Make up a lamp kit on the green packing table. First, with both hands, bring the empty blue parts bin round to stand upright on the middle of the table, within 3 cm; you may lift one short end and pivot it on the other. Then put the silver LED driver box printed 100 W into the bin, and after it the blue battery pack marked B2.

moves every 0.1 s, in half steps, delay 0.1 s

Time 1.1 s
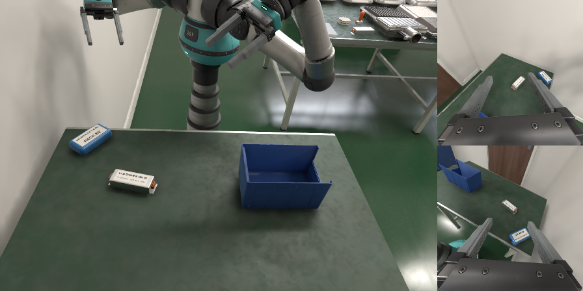C545 R422611472528557423411486457080e397620570 L506583406426551457444489582080e580612441

hold
R514504490499500498500 L515508500500496500500
R534508475498498494494 L539522497501492502494
R557512460500496492500 L565536493502488501500
R572516447499496490496 L581546493502484501496e496566535
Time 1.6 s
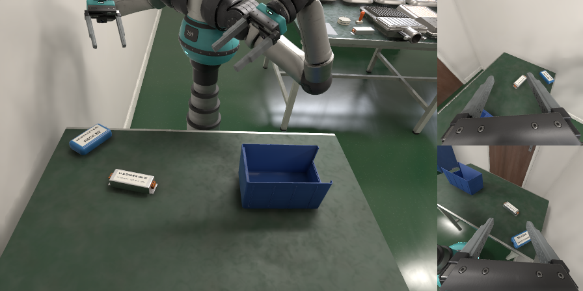C545 R429613467532555423411489456074e397623563 L514588406428551453440488579074e580619444

R582520440498496488500 L590552494502482501500e508562554
R586520439496496487496 L596556494502482501496e520554575
R590520438496496487500 L600556493502480501500e527542590
R590522438498496486496 L600556491502480501496e527532596
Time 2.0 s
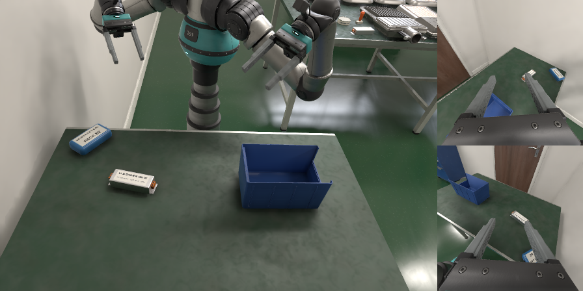C545 R447617453539550423412497453066e399630545 L534599404434551444430486570066e583632459

R586522439498496486500 L600556491504480501500e517528587
R588522436498496486496 L600556493504480501496e509524581
R588520436498496488500 L602556493502478501500e505520572
R586520439498496488496 L600556493502478501496e496520557
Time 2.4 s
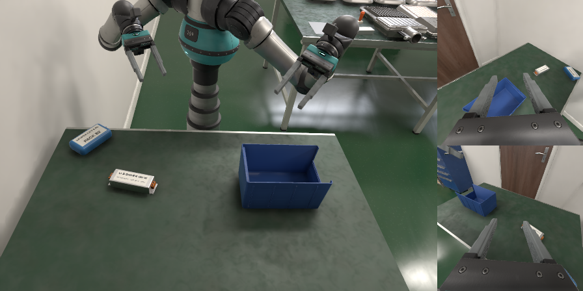C545 R466622439547545424414505450058e409638528 L556611403443552436420483558058e586637477

R588522438496496487500 L600556493502480501500
R586522439496494487496 L600554493502480501496
R586522437498494486500 L600556493502478501500
R586522437498496486496 L600556493502478501496
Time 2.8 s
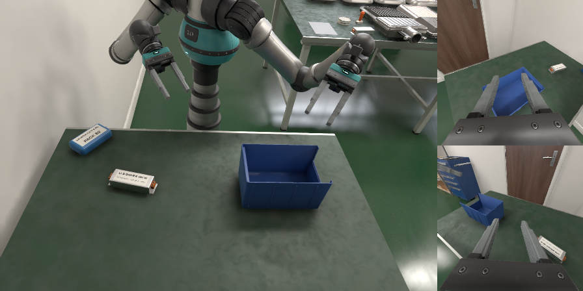C545 R484627426554539425417513446050e422643515 L578623401452552429413481545050e584641485

R584522439498496486500 L598556494502480501500
R581520443498496488500 L596554494502480501500
R572518447499496490500 L584546494502482501500
R558516456497498490500 L570538496502486501500
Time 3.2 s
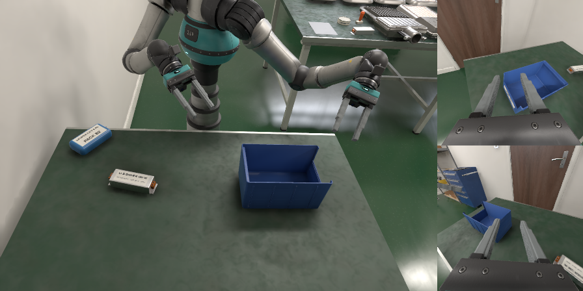C545 R502631413560533427420520444046e436645506 L598635400462553424408479532046e584641487

R536512473 L545524497502490499500
R513506488499500496497 L518512499502496499497
R499500496499500498497 L502502499500498500497
R498500501
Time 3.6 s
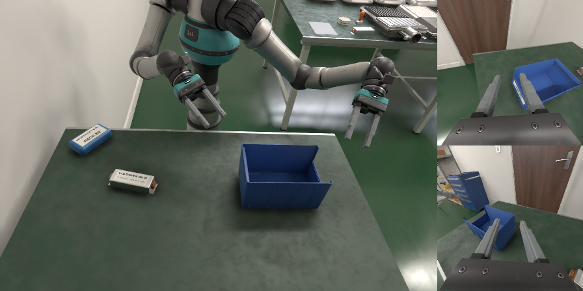C545 R506633409561530427421522443043e440645504 L604638400465553423406478528043e584640487

hold
hold
L500500500
R499506498e501506498 L500506500e499508496
R500518500e501518498 L500518500e499520496
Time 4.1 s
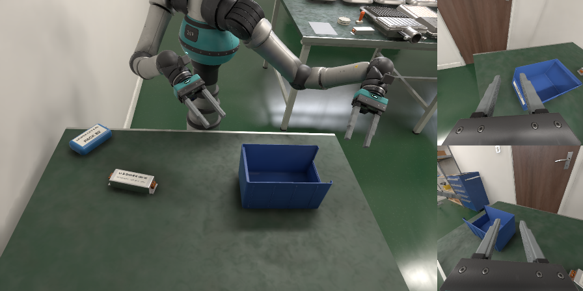C545 R506633409561530427421522443043e440646504 L604638400465553423406479528043e584640487

R500534500e502534499 L499534498e499534498
R500548500e501542502 L500546500e498542501
R500552500e501544502 L500552500e498546501
R500546500e501542502 L500546500e498544501
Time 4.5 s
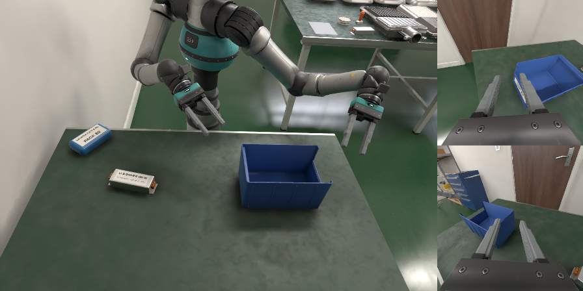C545 R506643409561530427421522443043e440654504 L604648400465553423406478528043e584650487

R500542500e500540500 L500542500e500540500
R500536500e501538498 L500536500e502538499
R500524500e500532494 L500522500e505530496
Re500516494
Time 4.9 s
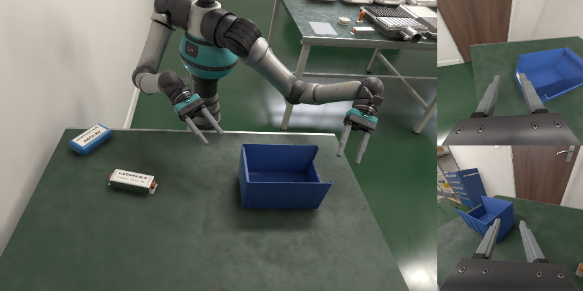C545 R506650409561530427421522443043e440663504 L604656400465553423406478528043e584658487

R500498500 L500500500
hold
hold
hold
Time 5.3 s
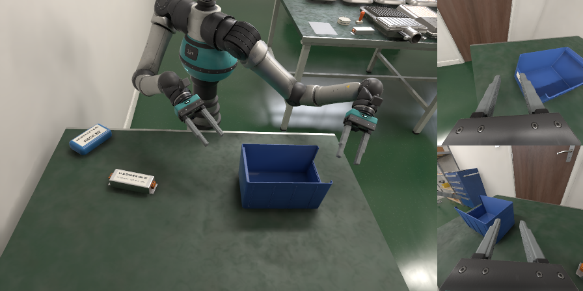C545 R506650409561530427421522443043e440663504 L604655400465553423406479528043e584658486

Re489492497
R500502500e466476491
Re452462487
Re450454486
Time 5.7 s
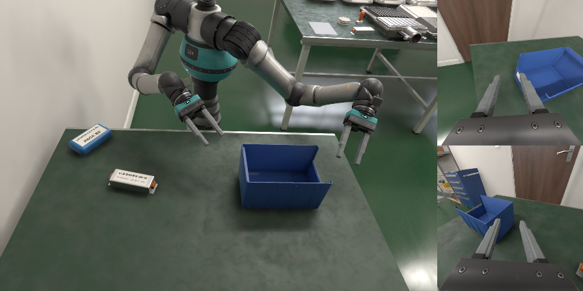C545 R506650409561530427421522443043e434658502 L604656400465553423406479528043e584658486

R500502500e454450485
Re458448485
Re464448486
R507510494e483464486 L497512497
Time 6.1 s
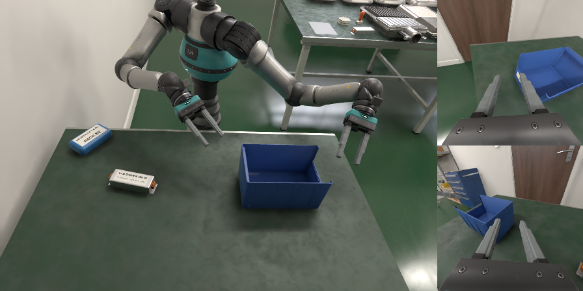C545 R506650409561530427421522443043e425648499 L604655400465553423406479528043e584658486

R514526485 L494528493
R524540476 L492542488
R528548469501500502500 L489552484
R533552465 L487558483500498500500
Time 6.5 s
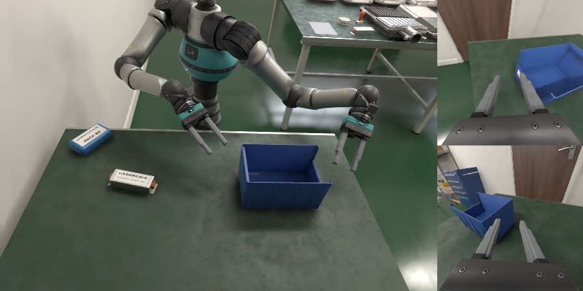C545 R511658404561530427421522443043e430648496 L602664397465553423406478528043e581661487

R535554464 L485560484
R535552469 L483554486
R532544476 L480542489
R531532485 L479528494
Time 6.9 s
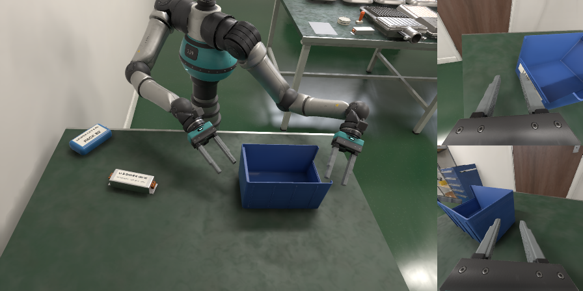C545 R518669397561531427421522443043e440650493 L598675394466553423406478527043e576666487

R526522490 L480516496e481516499
R520512496 L483508499
R516506499 L487504500
R515506500 L489504499
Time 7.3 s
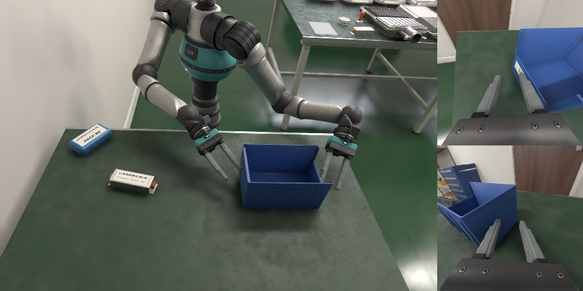C545 R521671395560530426420522444042e444651492 L596677394467553422406479526041e573668487

R513506500501500502503 L491504498502502501503
L491504498
hold
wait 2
R508496500 L482494497
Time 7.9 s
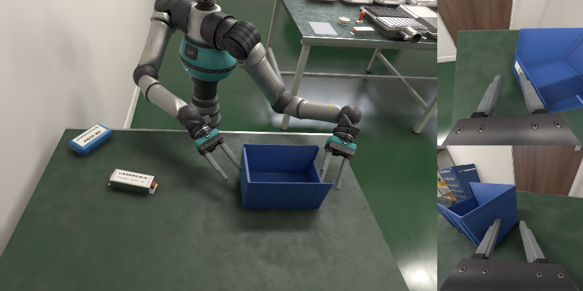C545 R521671395560530426420522444043e445652492 L596677394467553422406479525042e573668487

R499486498 L474484495
R486478496500498500500e480472487 L460476493
R480474496e472466490 L454476493498504501500
R471482494e471470492 L445484491
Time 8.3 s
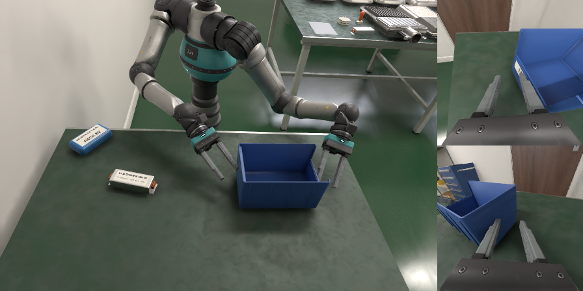C545 R516669394560531426420522444043e440647491 L591674393468554422405479525042e573669488

R467490493e471470494 L440490489
R464494492e469464495 L436494488
R464496492e471458492 L436496488
R465498494502496499500e472452492 L435498490
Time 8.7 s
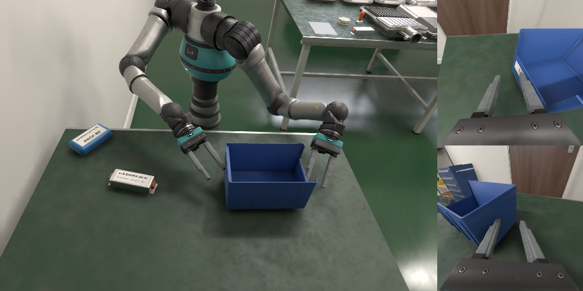C545 R506668392559531426420522445043e432640490 L580673390468554422405480525042e569672488

R465498494e477436486 L435496490
R465498494e485408477 L434496488
R462498491e502394472 L434498488
R459496489e512410478 L434496488
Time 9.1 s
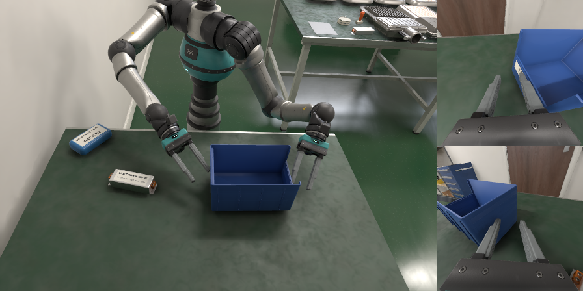C545 R494668390560531426420522444043e428622487 L569673388468554422405480525042e564675488

R462496491e514442485 L436498490
R462498491e508468493 L436498490
R462498491e502484499 L436496490
R462498492500500500500e498494499 L436496490
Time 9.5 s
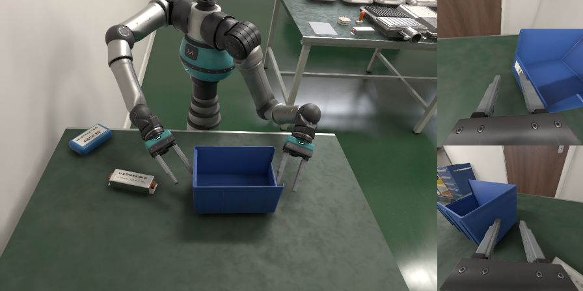C545 R483668388560531426420522444043e429614486 L558673386468554422405480525042e560677487

R462496491e497494503 L436496488
R466502491e500504500 L438502489
R470506490e501512502 L443506492
R477512494e500524500 L452512493
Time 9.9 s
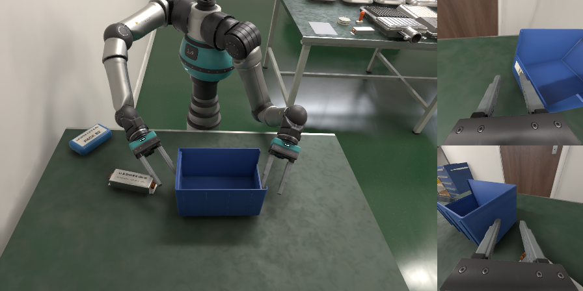C545 R473668385559531426419521445043e428615486 L547674384468554422405480525042e555679485

R486516496e502524501 L461516495
R498518499e504528499 L472514496
R506518500501498498500e504524501 L479514498
L481510499
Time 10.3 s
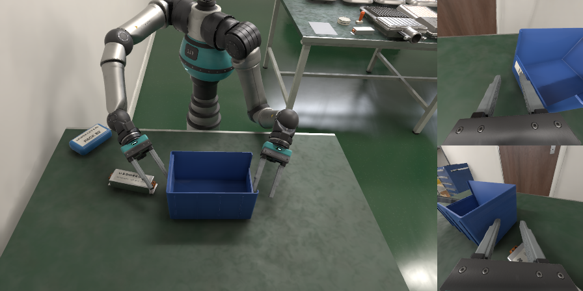C545 R469670385560530426420522444044e427618487 L543677383468553422405480525041e552680486

hold
R511510501
hold
hold
R499506502 L495502504
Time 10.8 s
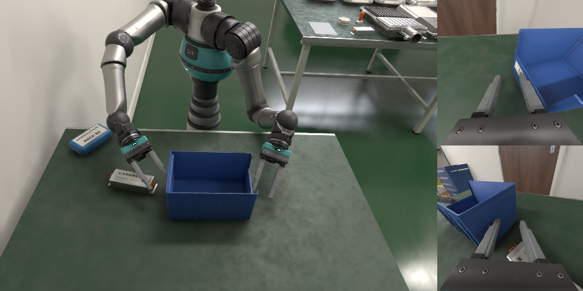C545 R469671385560530426420522444044e427620487 L543677383468553421405479525041e552680486

R487504506 L507496508
R473492514 L521480515
R459476523 L534462523500502500503
R450462534 L532444530502504499500
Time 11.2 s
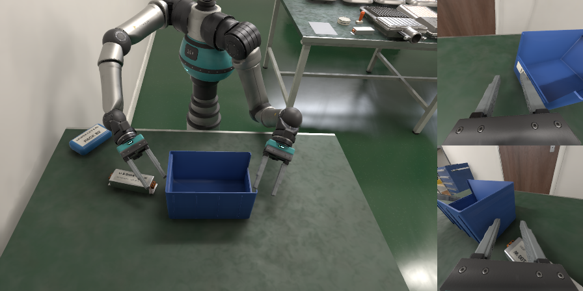C545 R464669388560531426420522444045e423617489 L547673386466553422406478527045e556679487

R445456541 L522428533501508498513
R444446544502502499500 L507418529500514494500
R445440539506506498505 L490416522502522491512e553464453
R446434531510510497500 L466428512503528489500
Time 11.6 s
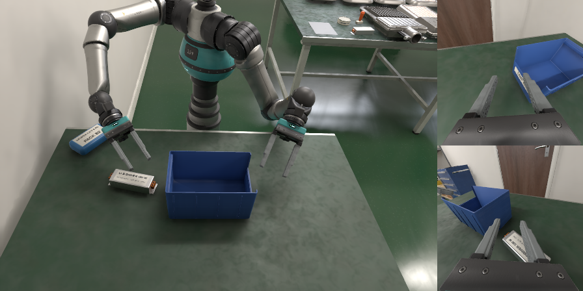C545 R452658397559531425419523446049e412605498 L549656392460555427409482536066e567672481

R446428520511514495507 L443442506503532489504
R445420512512520492500 L422462504500534487500
R445414506517524493507 L407478503500536487500
R447414503519524492500e517412530 L399492503502536487500
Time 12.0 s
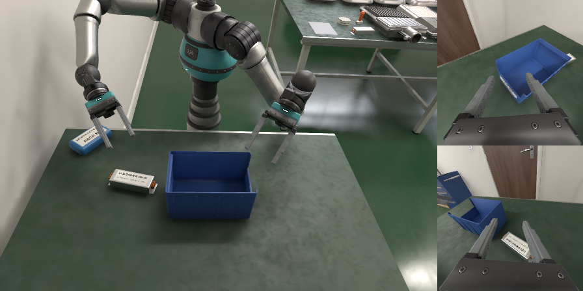C545 R441641400550536421414532461064e410587506 L533647393449560439419490558070e574665469

R447412503519524492506e523418529 L397500504502536487500
R443414504516526491500e531422526 L395502504500536487500
R447412503516526491506e542424521 L395502504500536487500
R449416505516524491500e545434518 L393502505502536487500
